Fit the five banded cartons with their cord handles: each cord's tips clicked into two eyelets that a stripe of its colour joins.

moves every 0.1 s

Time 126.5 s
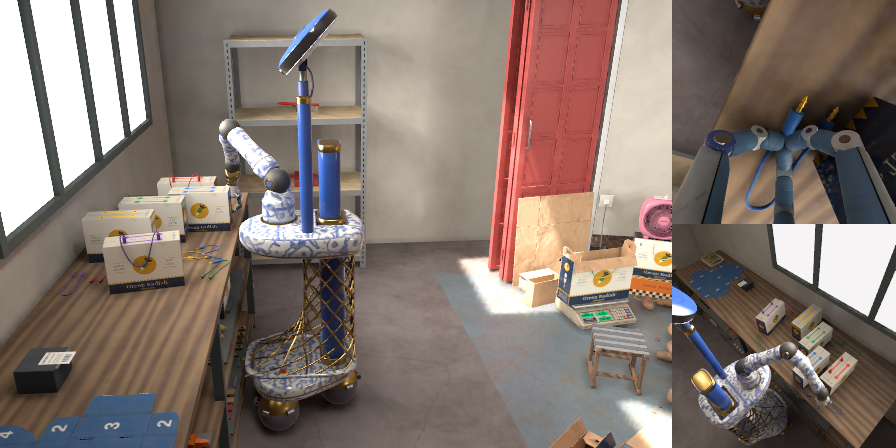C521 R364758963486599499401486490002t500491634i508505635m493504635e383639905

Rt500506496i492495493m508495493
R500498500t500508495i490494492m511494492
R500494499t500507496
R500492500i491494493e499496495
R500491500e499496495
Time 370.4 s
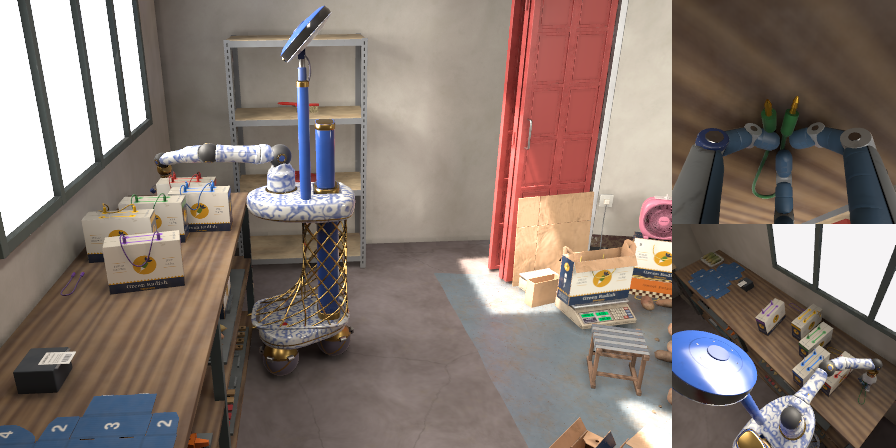C521 R287757992513599510484493598013t500487631i513507632m487507633e348676947

R499501500t500503501i496498500m504498500
Rt500503501i496498500m504498500
Rt500503501i496498500m504497500
R500500500t500503501i496498500m504497500
Rt500503501i496498500m504497500
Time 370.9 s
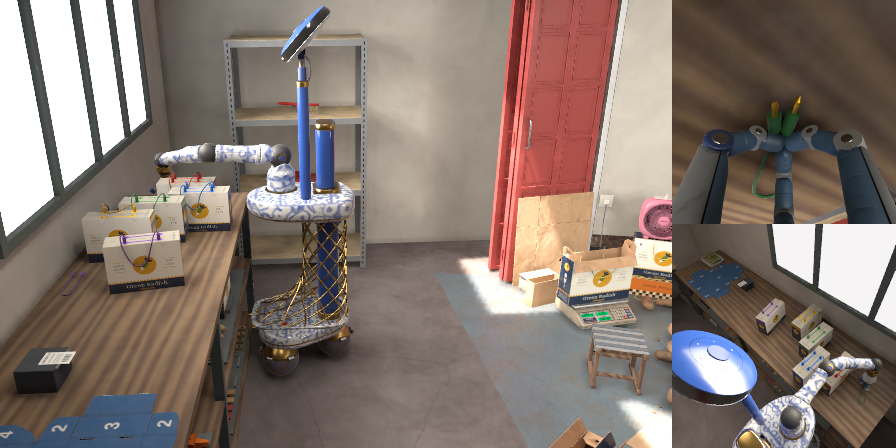C521 R287757992513599510484492598002t500491632i508505633m492504633e348676947

Rt500504501i496498500m505498500
Rt500504501i495497500m505497500
Rt500499500m505497499
Rt500501499i498498498
R500499501t500504497i494497495m505497496
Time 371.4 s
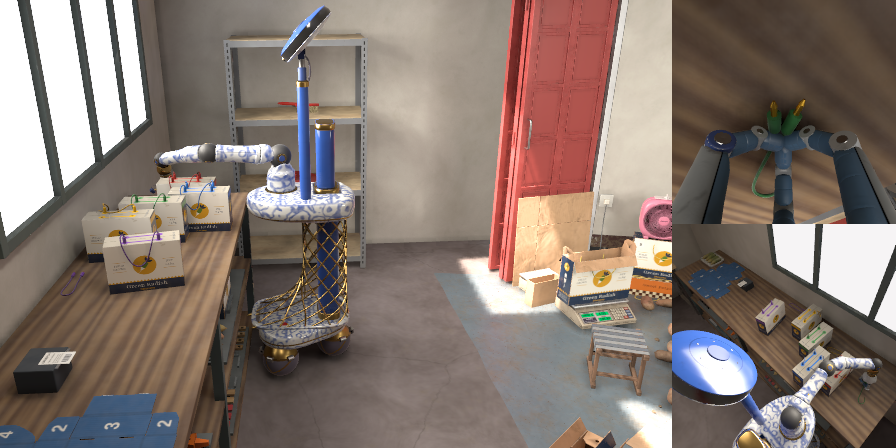C521 R287757992513599510484492598000t500492633i507504635m495502634e348676947

R500495500t500507496i492496493m507497494
R500492500t500508495i490494492m509495492
R500491500
R500488500
R500483500
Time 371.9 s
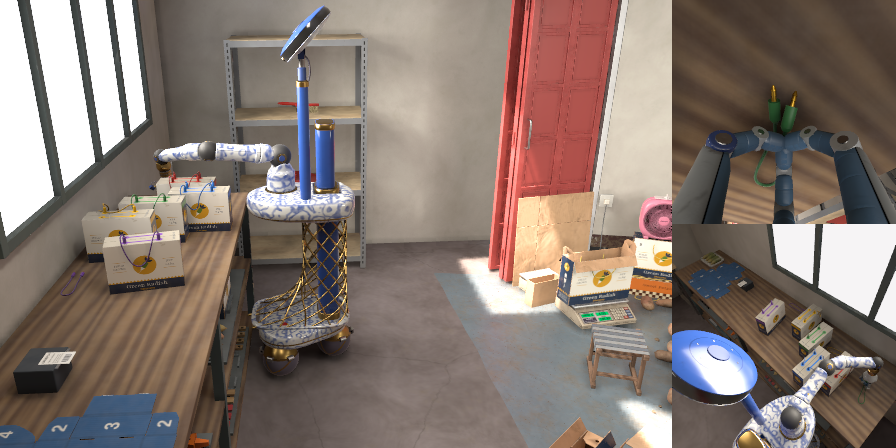C521 R287752992513599510484492598000t500493633i507504634m495503634e348674947

R501480500
R501479500
R500483500
R500489500
R500494500
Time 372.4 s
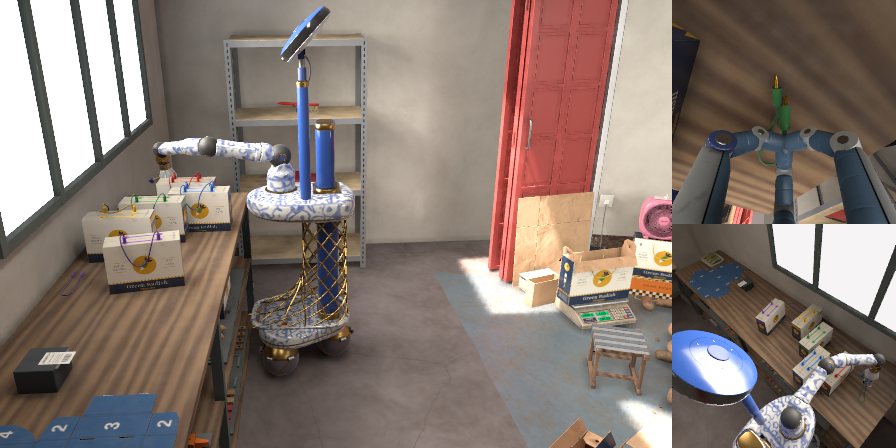C521 R287743992513599510484492598000t500493633i507504634m495503634e349668946

hold
hold
hold
R500496500500499500500
R500491500500498501500
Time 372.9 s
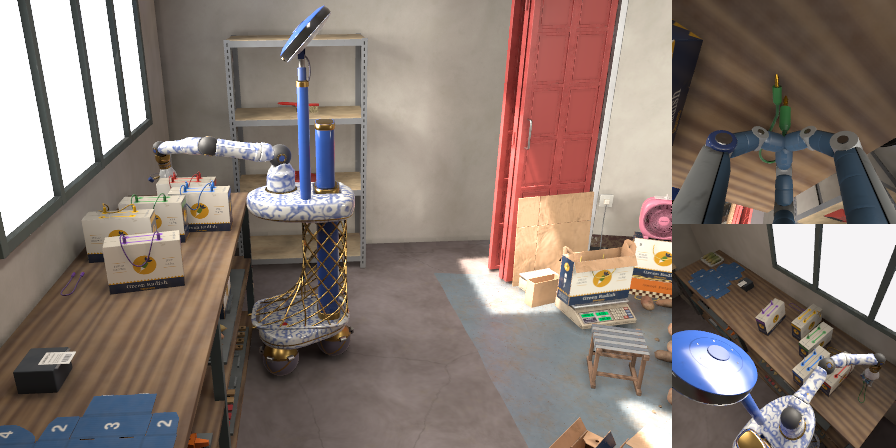C521 R287742992512599510483492598000t500493633i507504634m495503634e349668946

R501484500499496501500
R501478500499494501500e503489497
R500470500499492502500e505485496
R501463500498490502500e507479498
R502455501498488503500
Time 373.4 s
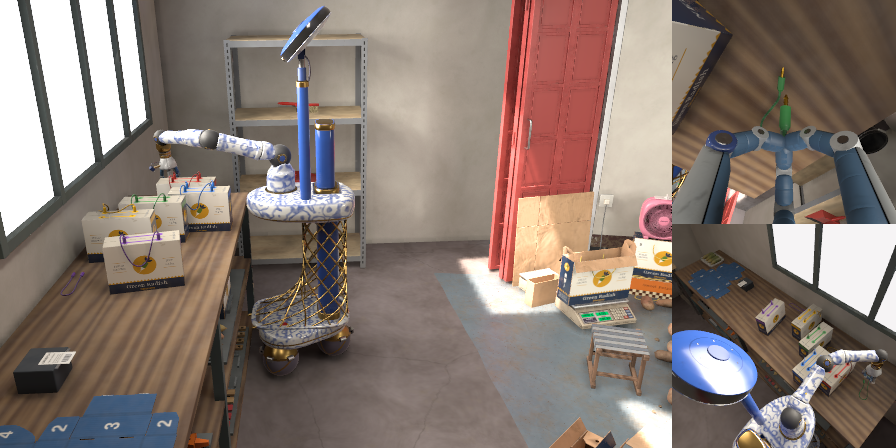C521 R287726992507599509469494595000t500493633i507504634m495503634e352660945

R501448500498487503500
R501443499499485504500
R501439500500483506500e515467501
R502437500500482508500e518467499
R502437501501481509500e521467501
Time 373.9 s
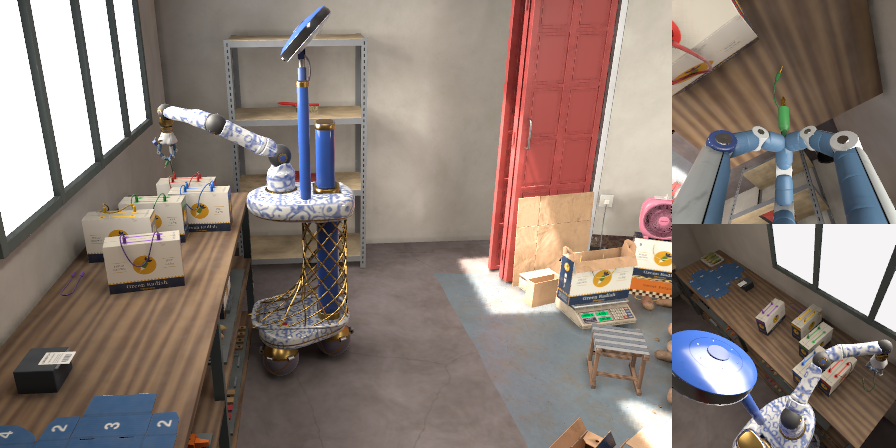C521 R287693992493599509442489581000t500493633i507504634m495503634e360641945

R502437501503481511500e523467500
R502437500504481512500e526468499
R502437500505481514500e528469499
R502437500507480515500e530470499
R502438500509480516500e531472499
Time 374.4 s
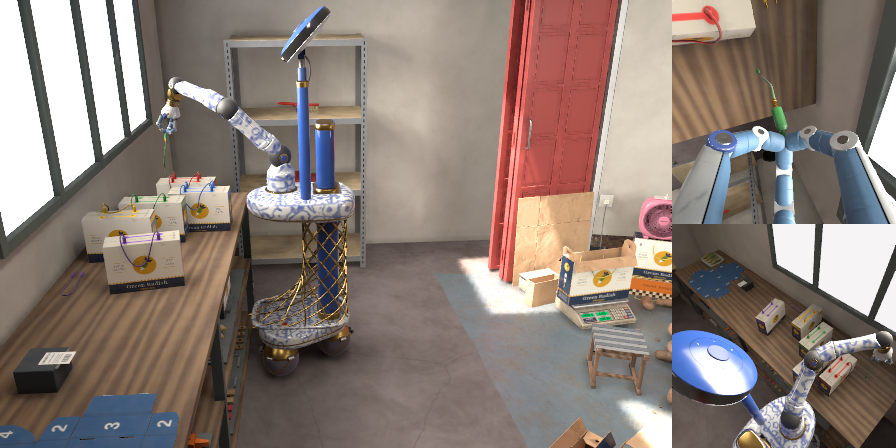C521 R287658992464593511422464552000t500493633i507505634m495503634e375624944

R502438500510481516500e531474500
R502439500511482516500e531477502
R502441498512482515500e530480503
R503446493512483514500e528483502
R504452487512484512500e527486501
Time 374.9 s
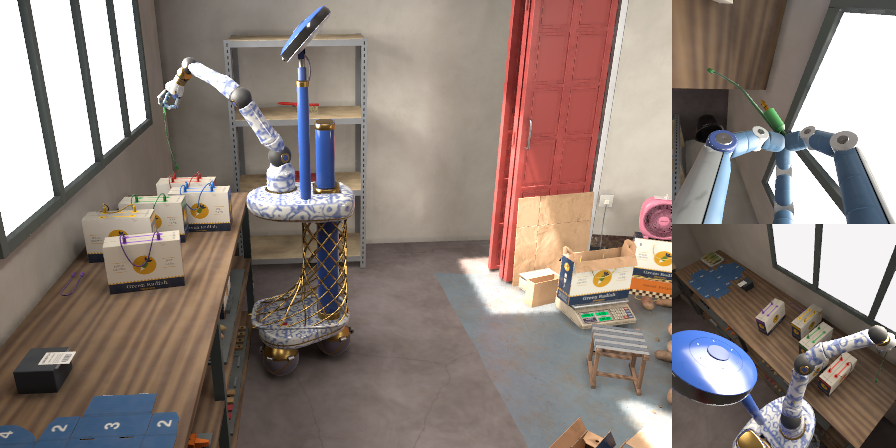C521 R288625989436576513425435513000t500493633i507505634m495503634e391612945

R506461479511484509500e525489499
R508468473510485507500
R509476465508485504500
R510482458507485502500
R512490451506485500500
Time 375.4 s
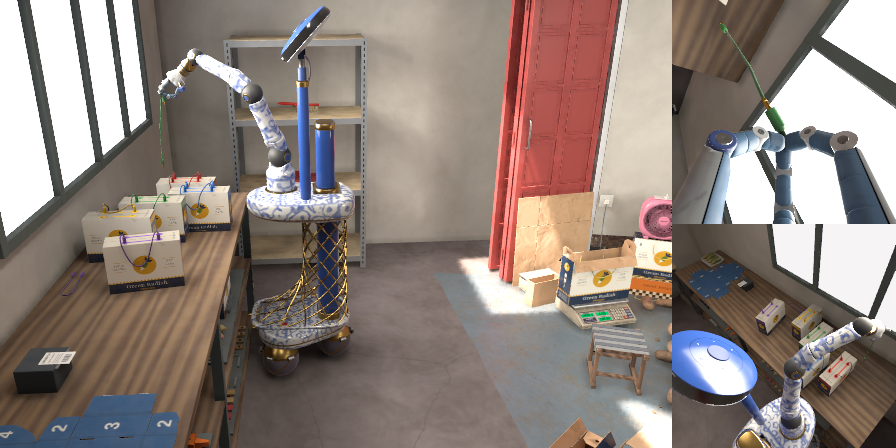C521 R292610970427568505432429480000t500493633i507505634m495503634e404606944

R514497446504485498500e520496492
R515501441503484497500e518497492
R514502440503484497500e516498493
R515502440502484498500e514499493
R515503439502484498500
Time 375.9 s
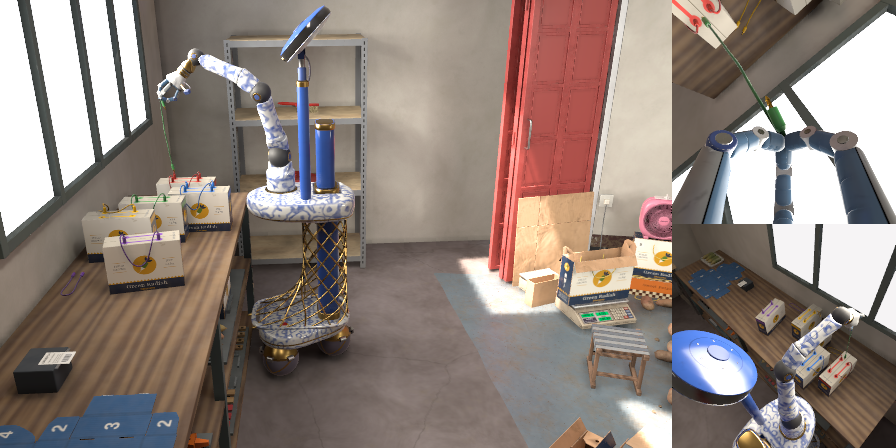C521 R300611937431571488439434457000t500493633i506505634m495503634e414605940

R515503439502483499500
R515503440502483500500
R515502440502484500500
R515502440501484501500e504503489
R514503444501485502500
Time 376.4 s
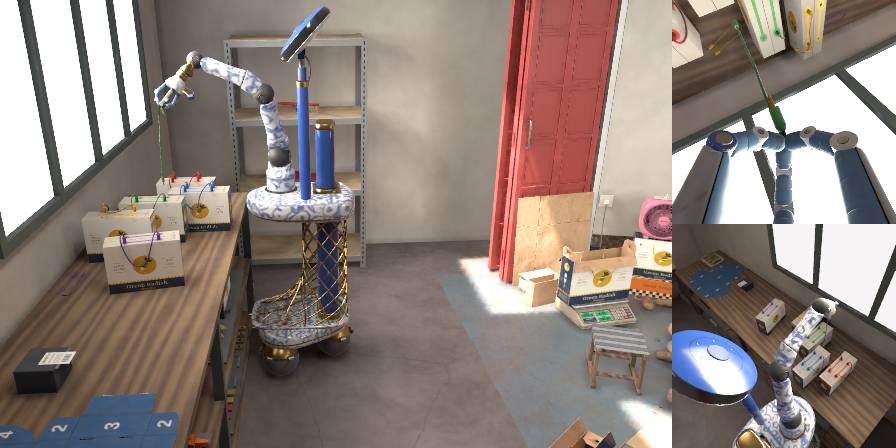C521 R308612903437572471456436438000t500493633i506505634m495503634e418605935

R513502449501486502500
R511501456500487502500
R509502463500489502500
R508501469500492502500
R506500476499494501500
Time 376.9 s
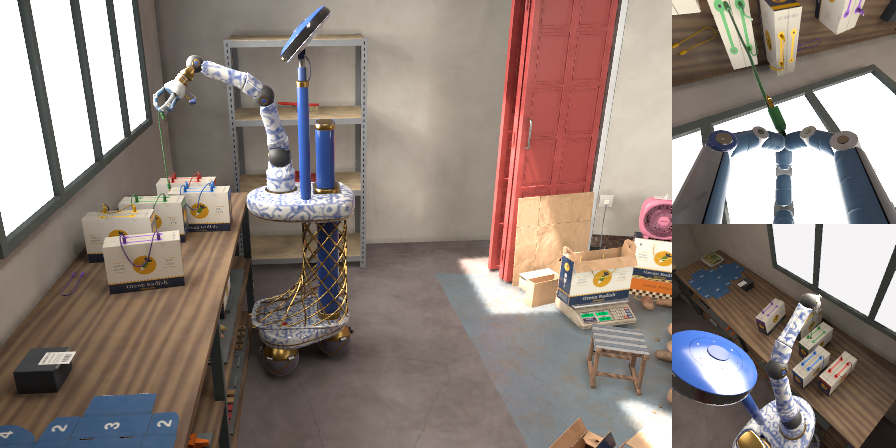C521 R314613881441570460471435429000t500493633i506505634m495503634e419607931

R503500484499495501500
R502500491500497501500
R501500496
hold
hold
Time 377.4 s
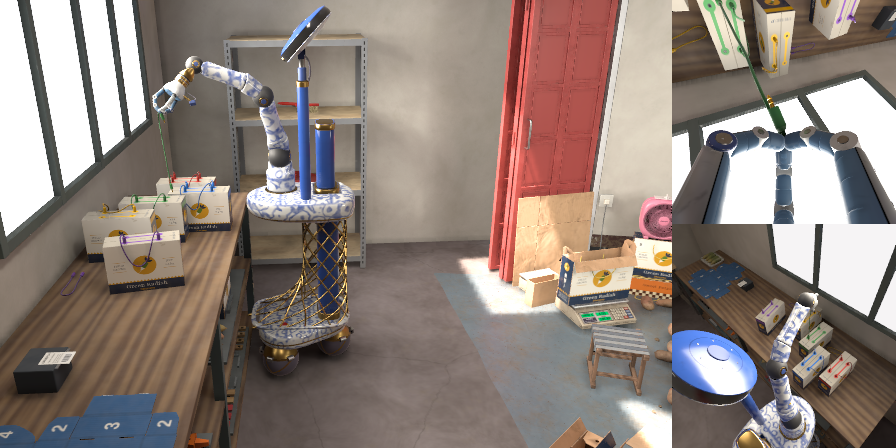C521 R314614877442569458474435428000t500493633i506505634m495503634e418607930

hold
hold
hold
hold
hold
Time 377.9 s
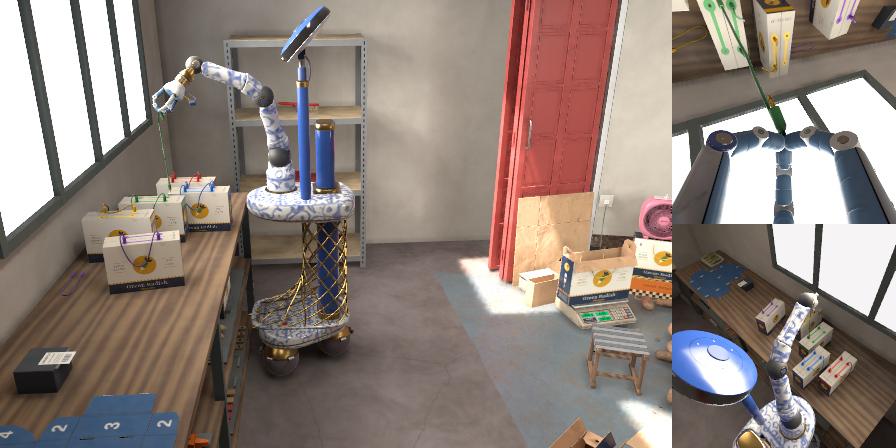C521 R314614877442569458474435428000t500493633i506505634m495503634e418607930

hold
hold
hold
hold
hold
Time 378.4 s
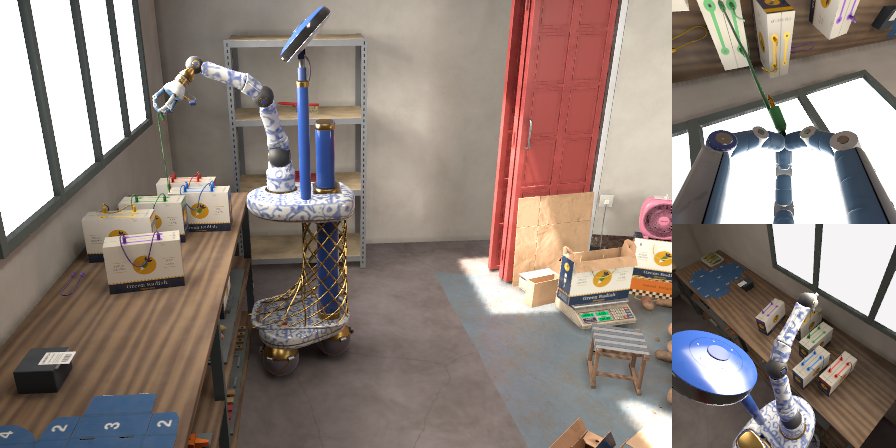C521 R314614877442569458474435428000t500493633i506505634m495503634e418607930

hold
hold
hold
hold
hold
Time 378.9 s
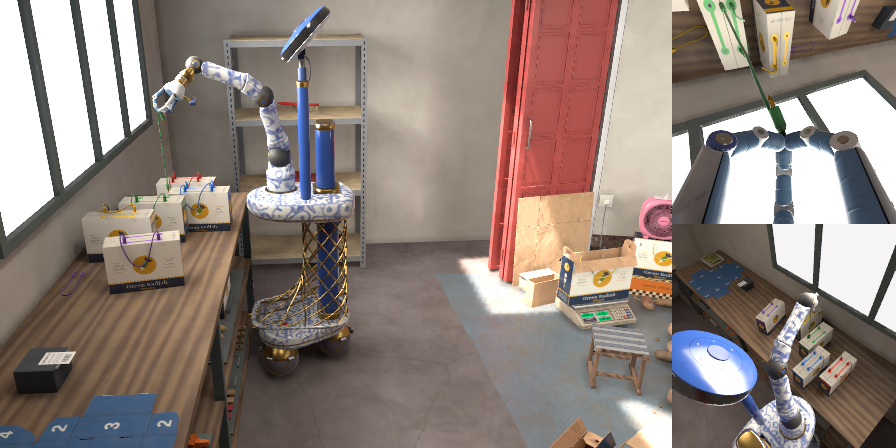C521 R314614877442569458474435428000t500493633i506505634m495503634e418607930

hold
hold
hold
R498502500
R496505500
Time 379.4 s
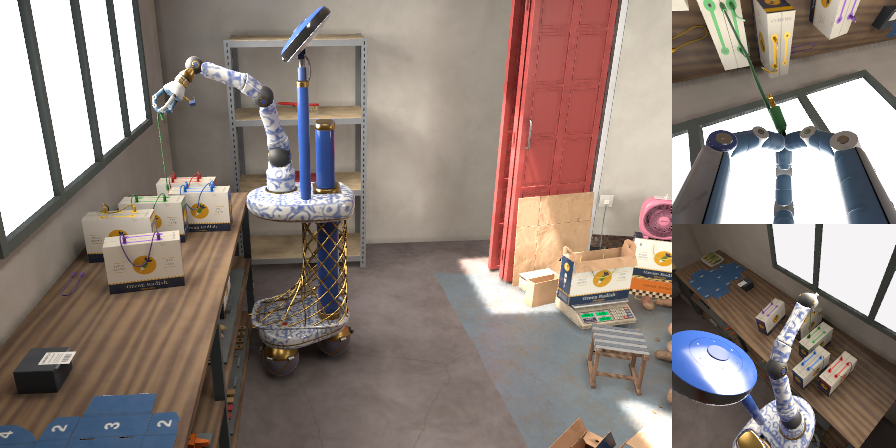C521 R314614877442569458474435428000t500493633i506505634m495503634e418607930

R491511500501499501500e498503494
R487515499
R482520499502500501500
R479525499503500501500
R478528499503499502500
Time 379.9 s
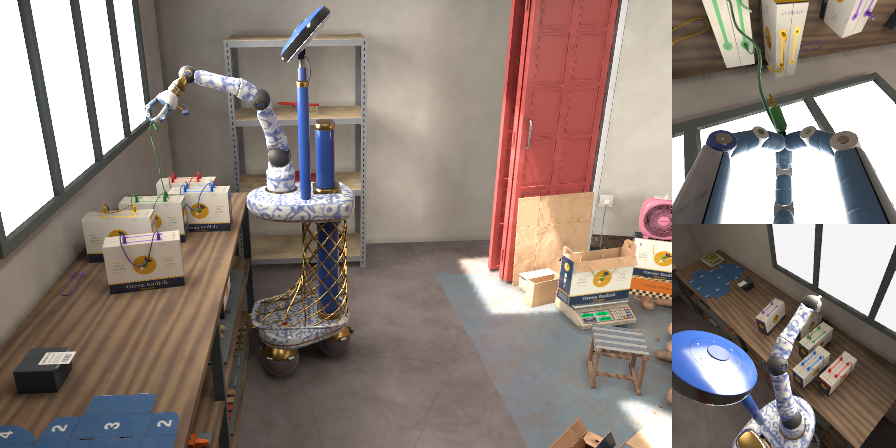C521 R305625876441570460476437426000t500493633i506505634m495503634e414610926

R478530500503499501500
R479533503503500499500
R480537504504501497500
R482541506505501496500e484513486
R484544508506501494500
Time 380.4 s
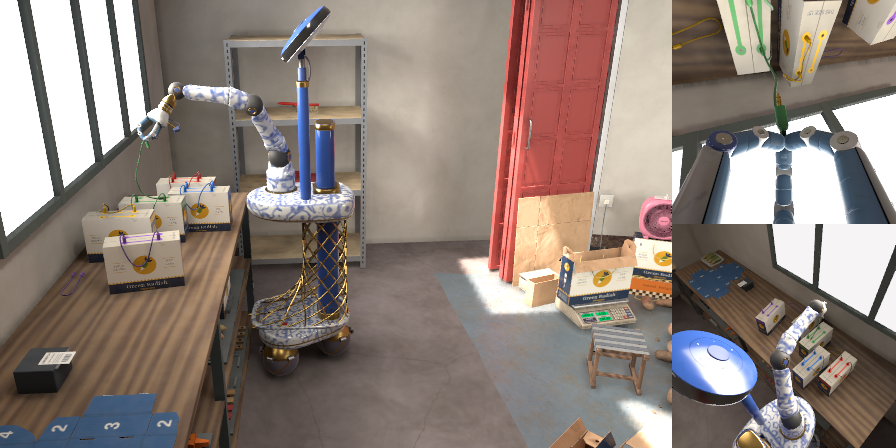C521 R294646879445576466473445421000t500493633i506505634m495503634e407615920

R485545511507502494500
R484546514507503495500
R485545516507503497500
R485544517507504499500e491514487
R485541513507504502500e494515484
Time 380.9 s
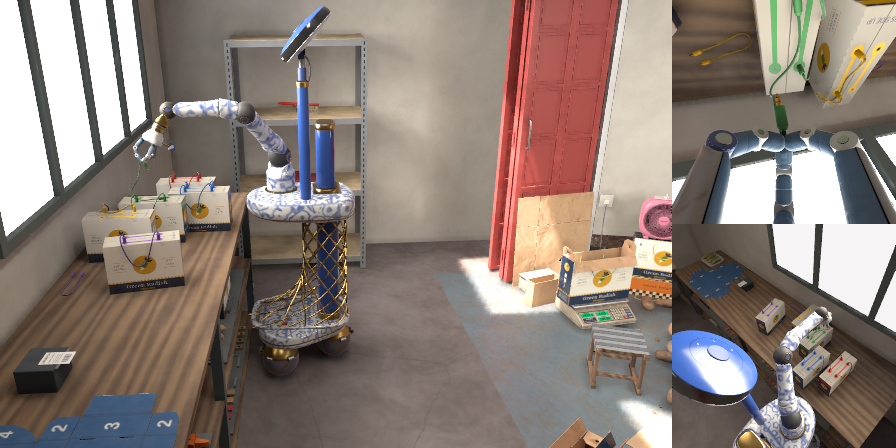C521 R286669887448583478466456417000t500493633i506505634m495503634e399623914

R485539506508502504500e495516484
R486535498508500506500e496517483
R486531491508499507500
R489525486507498507500
R491519485506497507500
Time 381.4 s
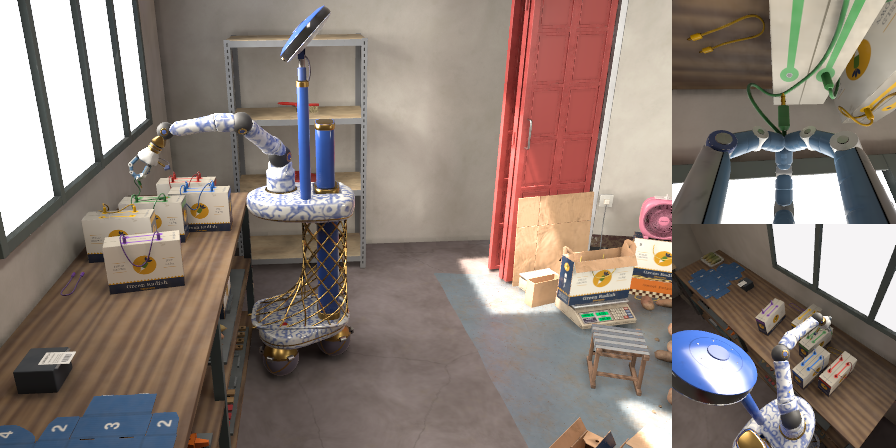C521 R278689884439579490471466411000t500493633i506505634m495503634e396632906

R494512489504497505500
R496507493502498503500
R498503497
hold
hold
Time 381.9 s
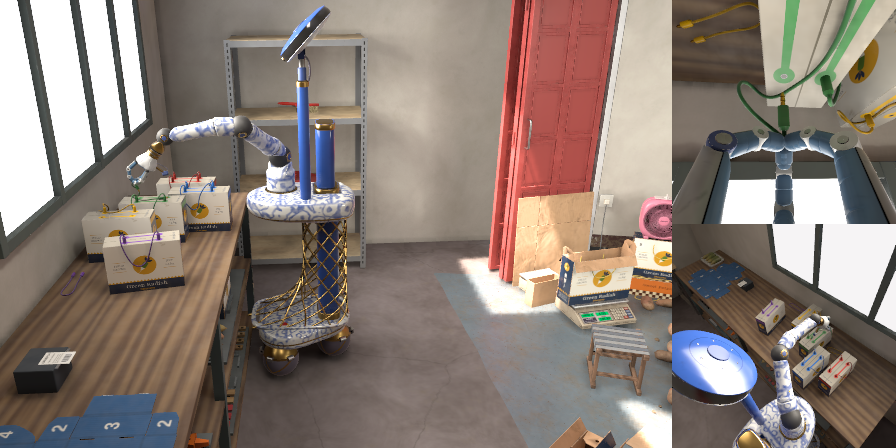C521 R276691881436577491474468409000t500493633i506505634m495503634e395635903

hold
hold
hold
hold
R501503500
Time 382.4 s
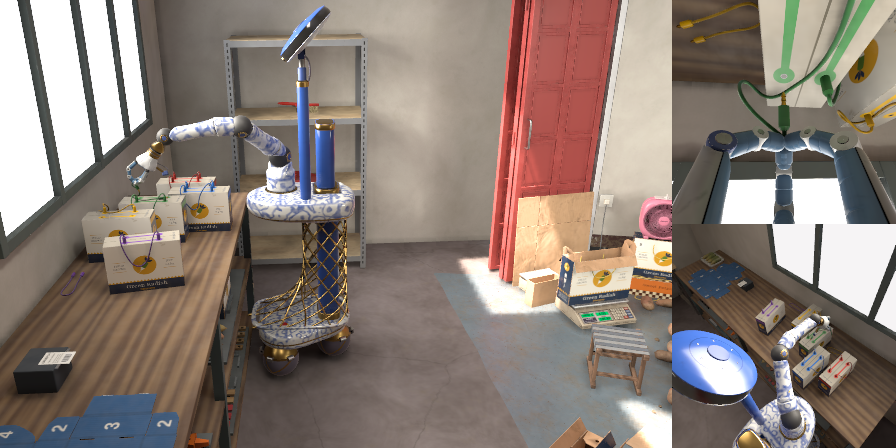C521 R276692882436577491474468409000t500493633i506505634m495503634e395635903

R502506500
R503510500
R503512500
R501510500
R497506500
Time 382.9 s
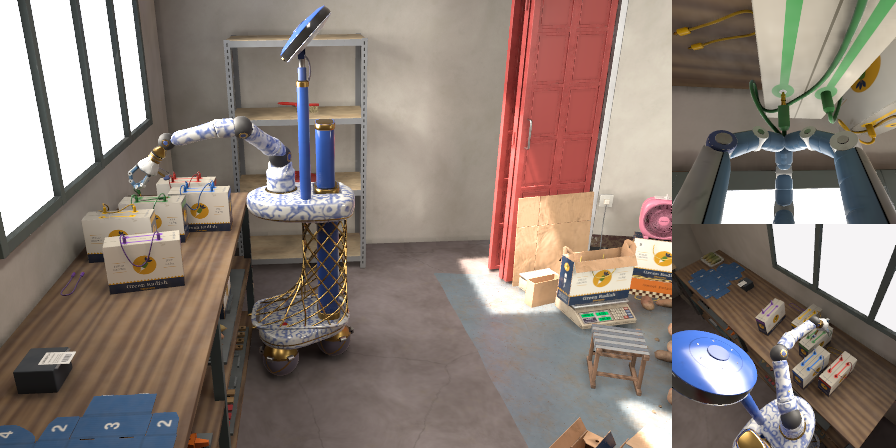C521 R277697881436577491474468409000t500493633i506505634m495503634e396636902

R495504500
R495503499
R496503499
R497502500
R500501501
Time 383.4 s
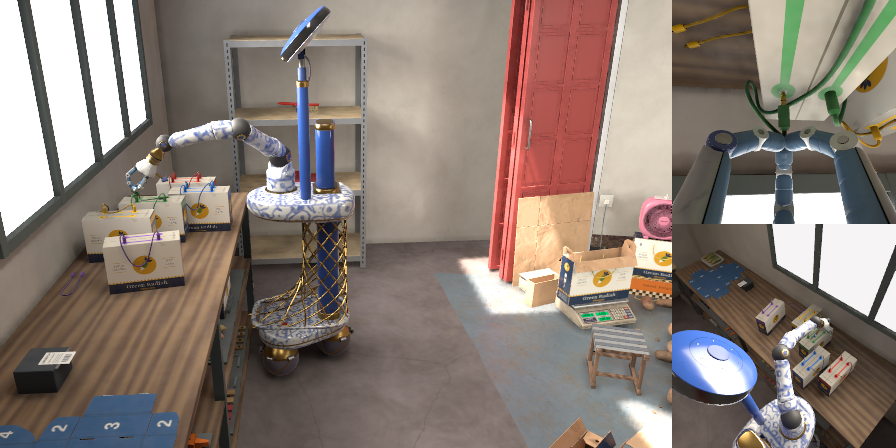C521 R275699881437577491474468409000t500493633i506505634m495503634e394638902

R504500501
R507500501
R507501502
R506501502
R505501501
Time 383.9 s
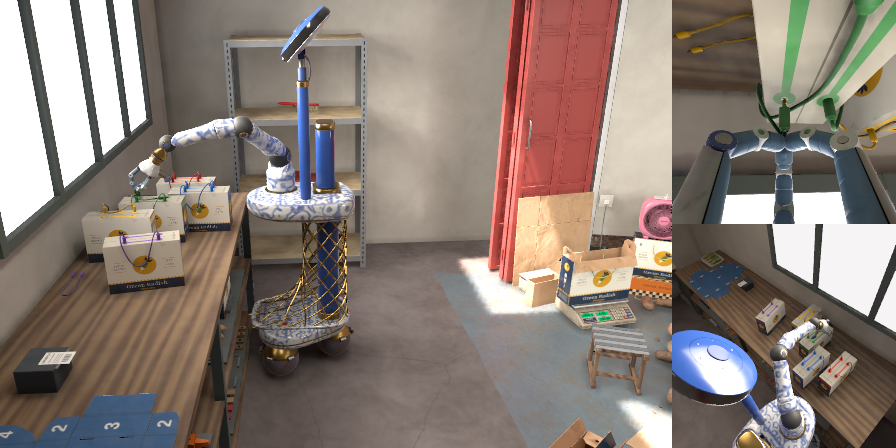C521 R278699882436577490475467409000t500493633i506505634m495503634e396636902

R503501501
hold
R500501500
hold
hold
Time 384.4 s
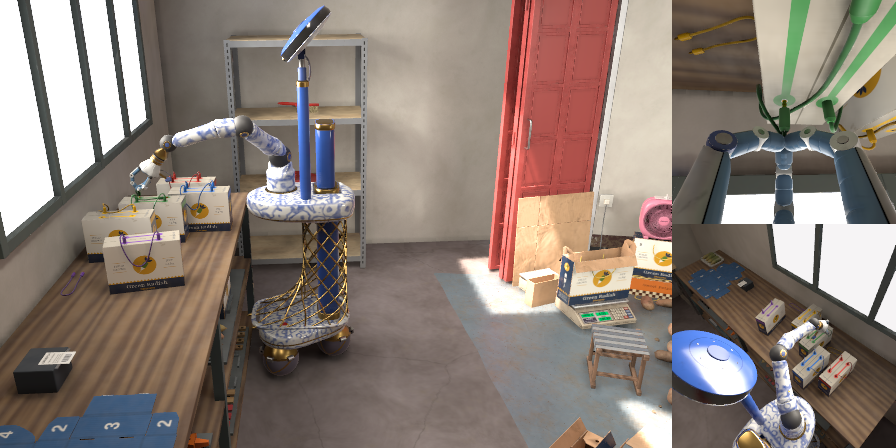C521 R278699882436577490474468409000t500493633i506505634m495503634e397635902

hold
R500503500
R500505500t500511493i487491488m513492488
R500509500t500515489i482488482m518490482e500506496
R499512500i481488482m518489482e500507495
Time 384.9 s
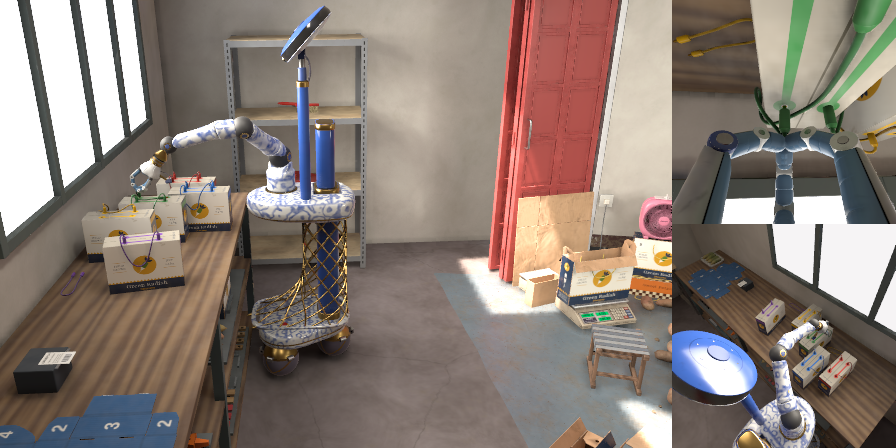C521 R279701882436577491474467409000t500494633i506505634m495503633e397636902

R499513500e499504497
R500515500e498504498
R500518499e498505498
R500518499
R500520499501500499500
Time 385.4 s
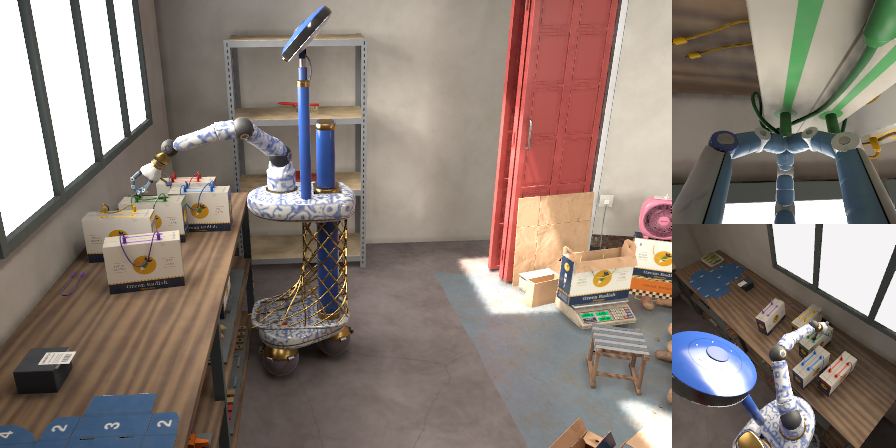C521 R278703882435576490475467409000t500495632i506507633m496504633e397637901

R500521499
R500522499
hold
R500521498m518487484
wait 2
R500511499501500499500t500509492i484487486m515489486
R500502500500500500500t500500497i493493493m505494493
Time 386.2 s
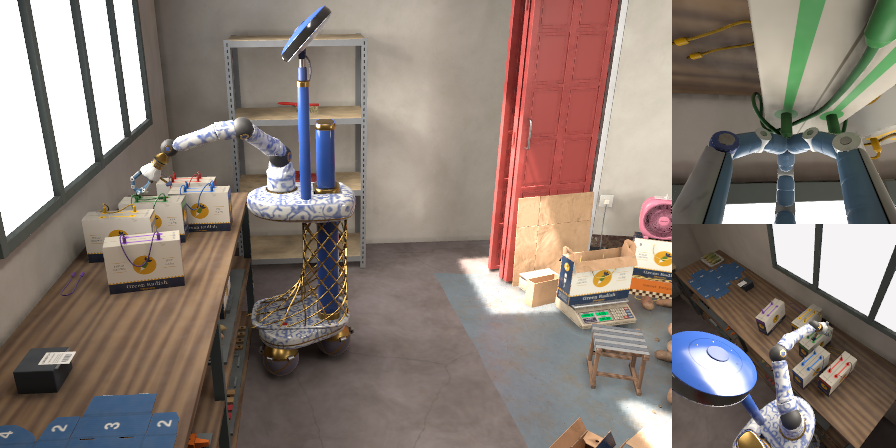C521 R278703882436576490474467409000t500495632i506507633m496505632e397637901

R500500500500500501500t500490500i505500499m493501499
Rt500487501i509502500m489505500
R499501500t500487502i511503501
R500496500t500493502i512503503
R500489501t500499500i506502501
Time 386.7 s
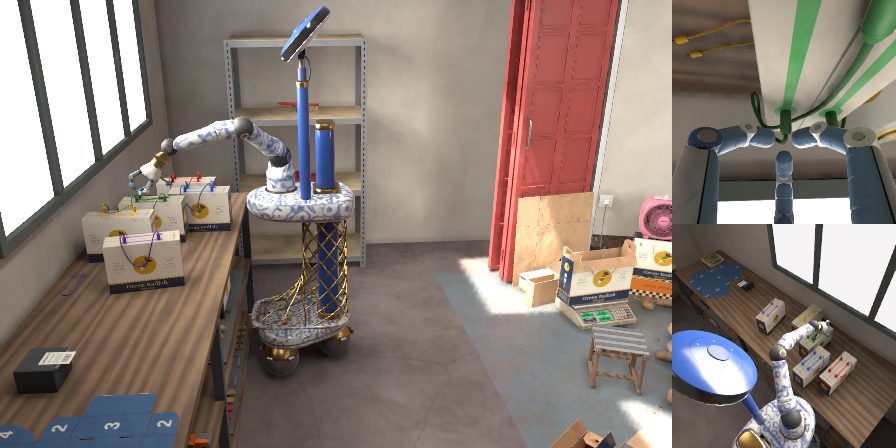C521 R279702882435576491475467409021t500481633i517509633m485509632e397636901

R501484500t500501500i501500501
R504482499500500498500i498499500
R508483497501500495500
R514490494502500491500
R520499492502500487500
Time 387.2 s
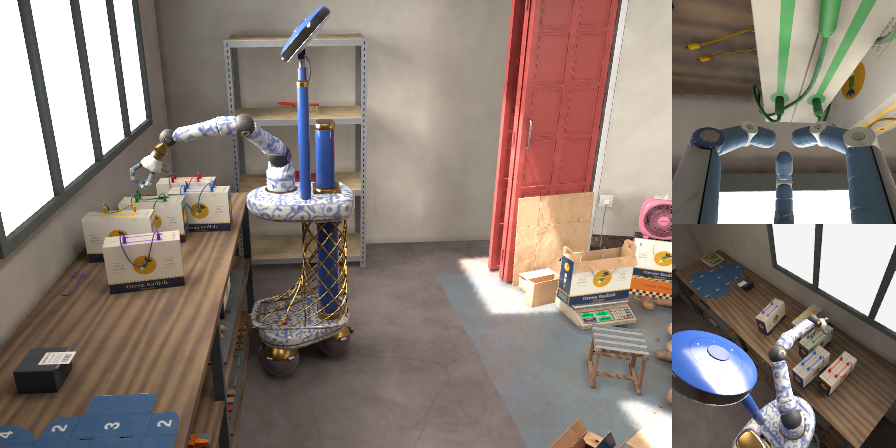C521 R284695880443582492472471409020t500482633i516509633m485509632e399634902

R526503490503500483500e495505499
R530504489503500481500e492507499
R528504490503500482500e490507500
R524504492502500484500
R517503494502500488500
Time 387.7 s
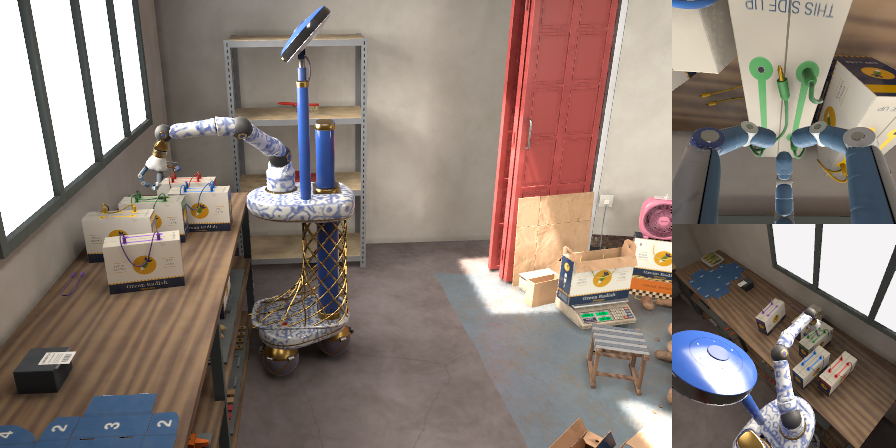C521 R298697875470595496464485408020t500482633i516509633m485509632e395637902

R511502496501500492500
hold
R501501500
hold
hold
R499505500500501498500
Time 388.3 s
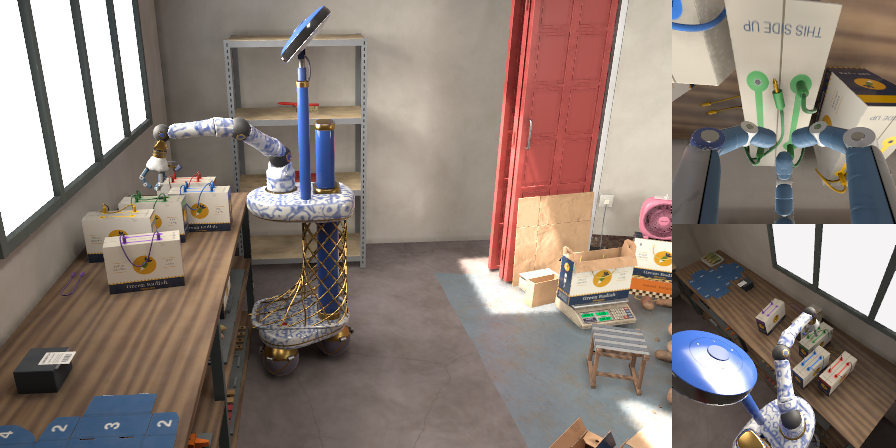C521 R300698875475597497464488408020t500482633i516509633m485509632e393637903

R498511501500502497500
R497518501501503495500
R497522501501504494500
R497522501500503496500
R498517501500502497500
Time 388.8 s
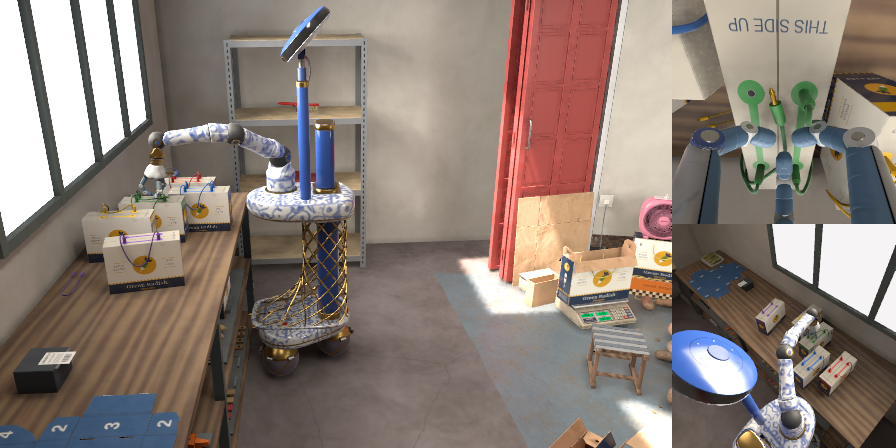C521 R299707875483599499458492410020t500482633i516509633m485509632e387644903

R499510501
R500506500
R501503500
hold
R500501500m500500501
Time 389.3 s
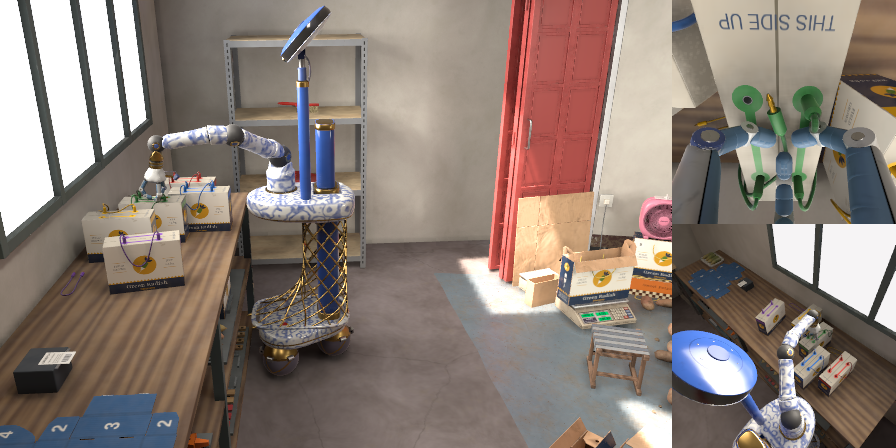C521 R299710875484599499457492410020t500482632i515509632m484509632e386645902

Ri500501500
hold
hold
R500501500t500501500i499500500m501499500
R501501501t500505500i496497500m504498500
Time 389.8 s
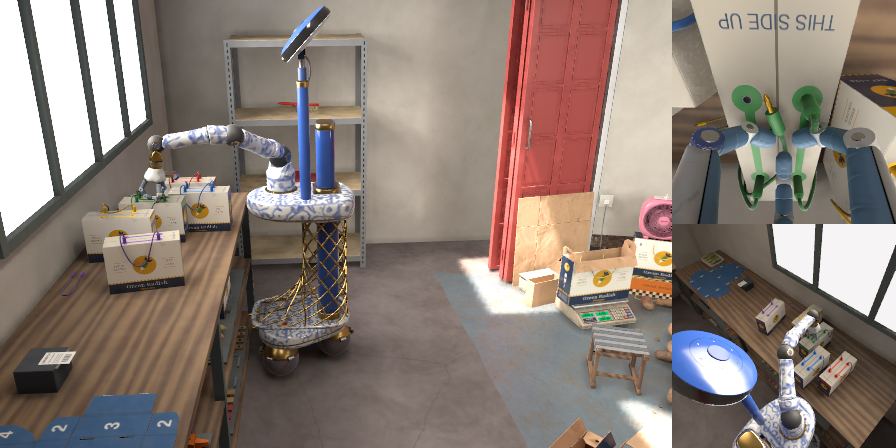C521 R299710875484599499457492410020t500482632i515509632m484509632e386645903

hold
Rt500504500i496497500m504498500
Rt500504500i496497500m504498500
Rt500504500i496498500m504498500
Rt500504500i496498500m504498500
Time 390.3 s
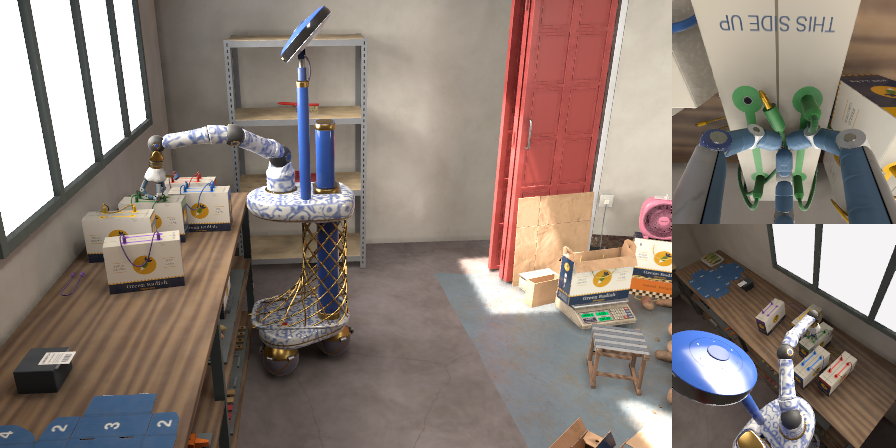C521 R299710875484599499457492410009t500488632i510506633m488507632e386645902

Rt500504500i495497500m504498500
Rt500505500m499500500
Rt500505500i495497499m499500500
Rt500501499i498498498m501499500
Rt500503497i494496496m504497498
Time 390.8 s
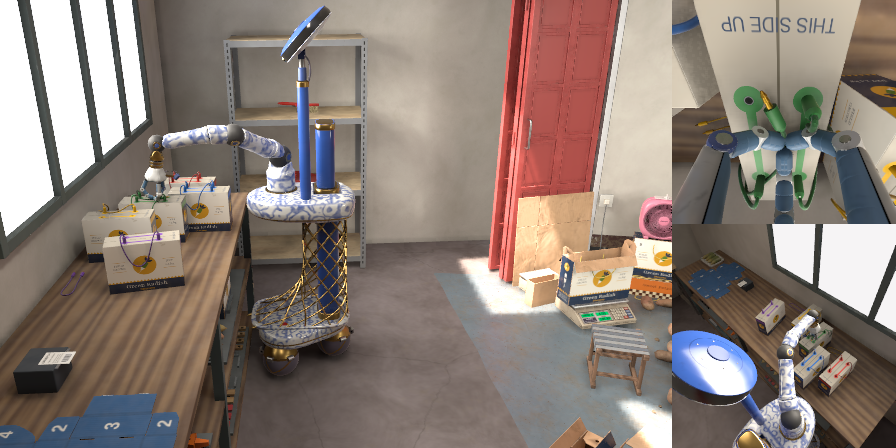C521 R299710876484599499457492410004t500492634i508506635m489507632e386644903

R499499500t500505495i492494493m507495496
R500495500t500507495i490494493m508495495
R500492501
R500490501t500506496i491494494m503498498
R500486500t500504497i494496495m501500499
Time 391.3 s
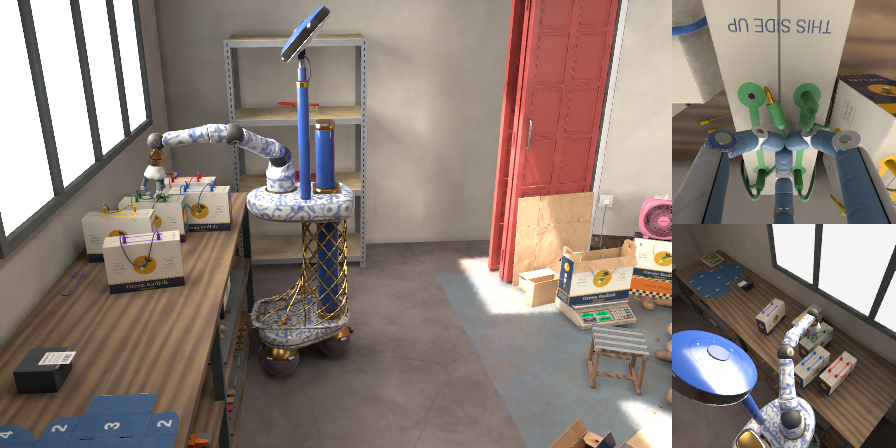C521 R299707876484599499457492410001t500492633i508505634m494504631e386644903

R500481500i494496496m501500500e500498501
R501479500
R500480500
R500485501
R500491501
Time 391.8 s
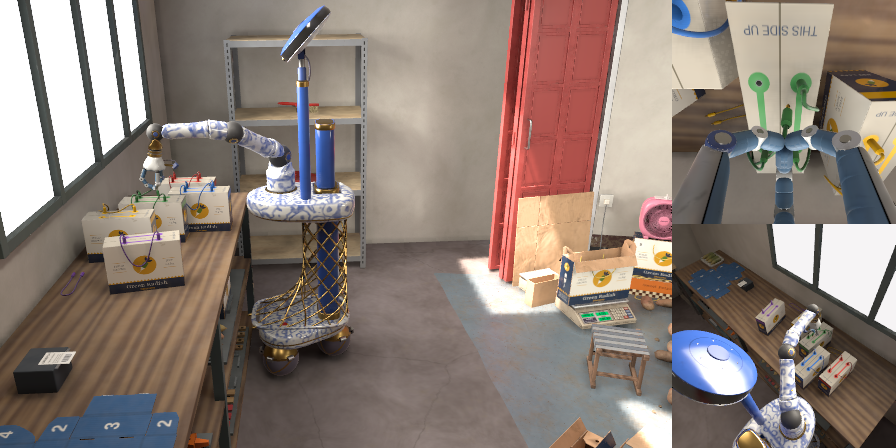C521 R299697876484599499457492410001t500492633i508505634m494504631e385642905

R500495500
hold
hold
hold
hold
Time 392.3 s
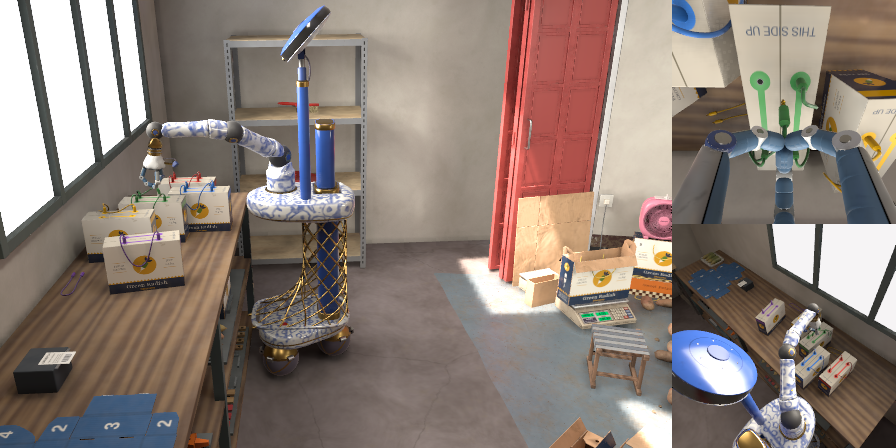C521 R299696876484599499457492410001t500492633i508505634m494504631e385642905

hold
hold
hold
hold
R501498501500497500500
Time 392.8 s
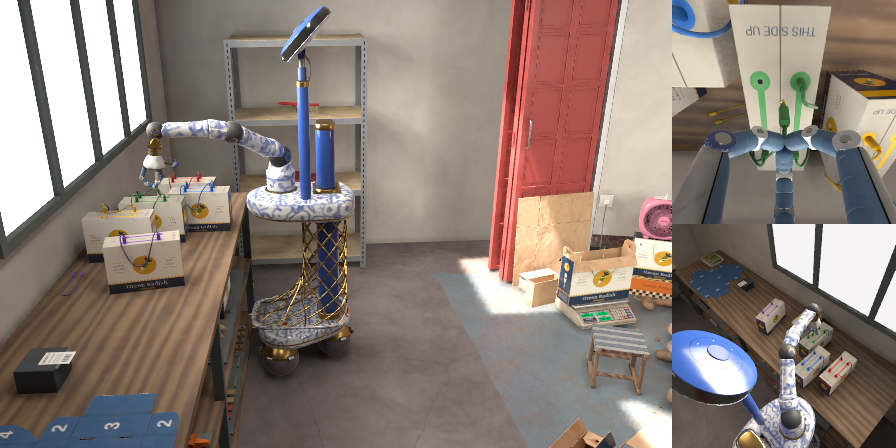C521 R299696876484599499457492410001t500492633i508505634m494504631e385642905

R503496503500494501500
R506494505499490502500
R509492506498486502500
R511492508498481503500
R512493510499479504500
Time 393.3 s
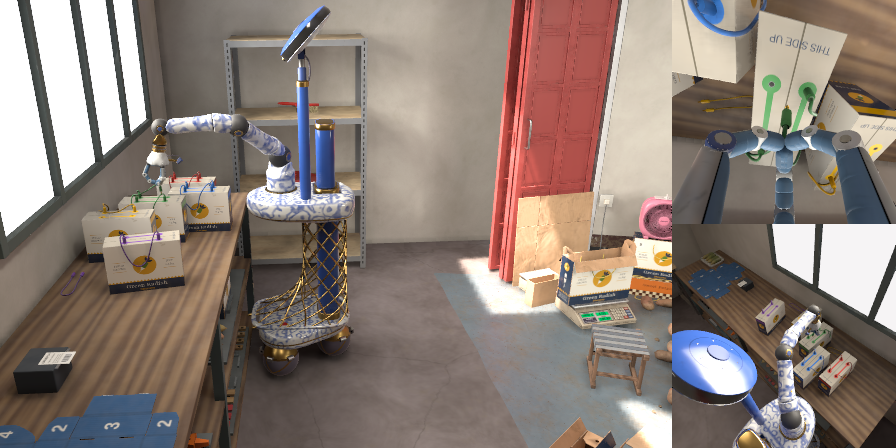C521 R303693878482598493479489403001t500492633i508505634m494504631e392633907

R511494509499481504500m501499499
R510497507499484503500t500505497i493495495m502499499
R507499505500488502500t500505496i492495494m503498498e509491504
R504499503500493501500t500504497i494496496m500499499
R501500501500497501500
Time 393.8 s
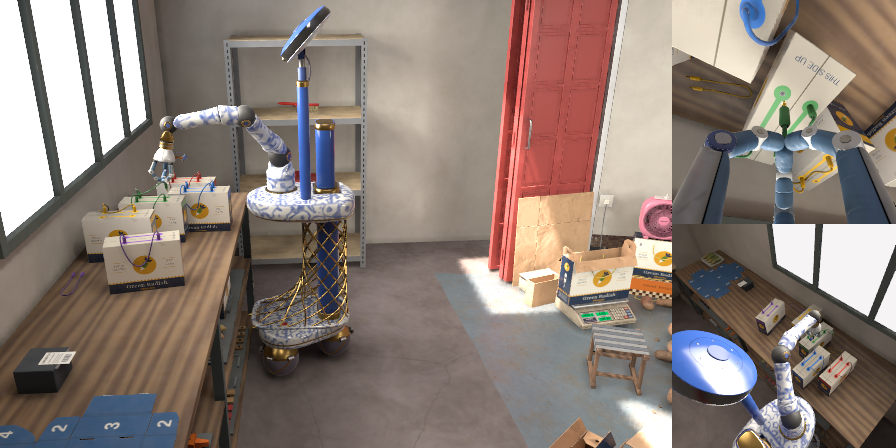C521 R307691881479597487506488401001t500492633i508505634m494504631e399625911

hold
R501500500
hold
hold
hold
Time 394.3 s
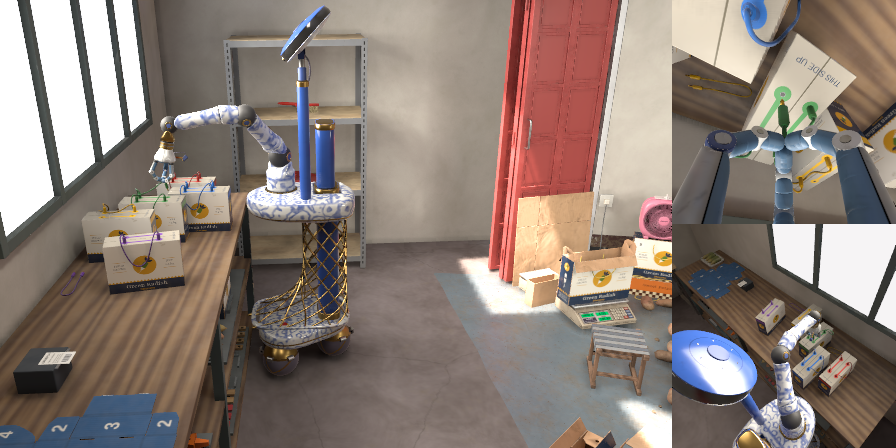C521 R308692881479597486507488401001t500492633i508505634m493504631e399625911

hold
hold
R499503500
R498507499
R498511499
